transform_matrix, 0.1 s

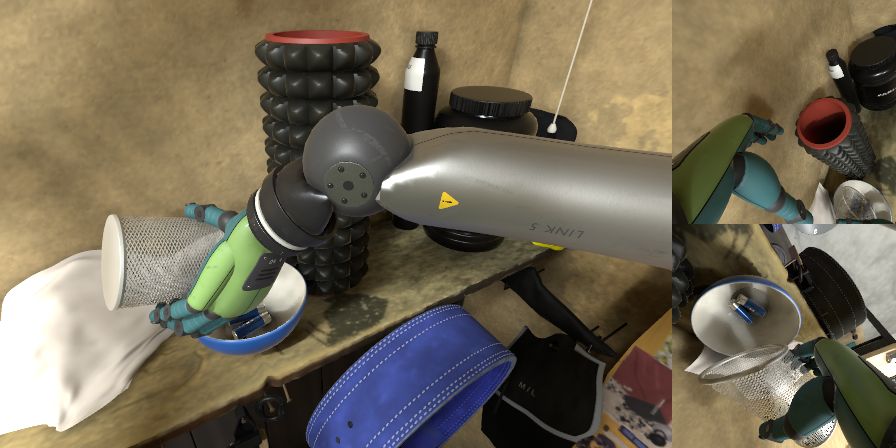R 380 267 146, 26 95 -17, -45 -4 -89, 83, tips 15 0 125, 21 98 126, 4 97 125, -13 97 122, -27 96 106. L 474 246 432, 0 0 -100, -99 -16 0, 96, tips 15 12 123, 21 -106 124, 4 -106 125, -13 -107 122, -28 -104 102. Camera 136 29 374, 81 27 -52, 32 -95 0
right matrix: 0.853 -0.451 0.262 0.380 -0.312 -0.038 0.949 0.267 -0.419 -0.892 -0.173 0.146; gripper: 0.083; thumb: 0.015 0.000 0.125; index: 0.021 0.098 0.126; middle: 0.004 0.097 0.125; ring: -0.013 0.097 0.122; little: -0.027 0.096 0.106
left matrix: 0.160 -0.987 0.000 0.474 -0.987 -0.160 -0.001 0.246 0.001 0.000 -1.000 0.432; gripper: 0.096; thumb: 0.015 0.012 0.123; index: 0.021 -0.106 0.124; middle: 0.004 -0.106 0.125; ring: -0.013 -0.107 0.122; little: -0.028 -0.104 0.102

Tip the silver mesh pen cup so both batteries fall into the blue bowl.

right matrix: 0.879 -0.382 0.285 0.376 -0.345 -0.095 0.934 0.242 -0.330 -0.919 -0.215 0.172; gripper: 0.068; thumb: 0.015 0.029 0.124; index: 0.021 0.085 0.128; middle: 0.004 0.090 0.125; ring: -0.012 0.091 0.123; little: -0.027 0.096 0.107
left matrix: 0.160 -0.987 0.000 0.473 -0.987 -0.160 -0.001 0.245 0.001 0.000 -1.000 0.433
